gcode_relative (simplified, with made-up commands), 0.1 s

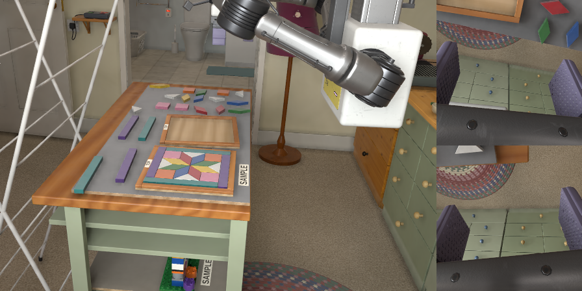R 329 -520 1082, 3 10 -99, 4 -99 -10, 94. L 440 -88 1156, 0 0 -100, 0 -100 0, 94. Base. Camera 430 1311 1419, 0 -91 -41, -100 -2 5

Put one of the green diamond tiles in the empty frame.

T1 G91 G1 X8.8 Y1.1 Z-15.9 A1.1 B0.2 C1.6 S94.0
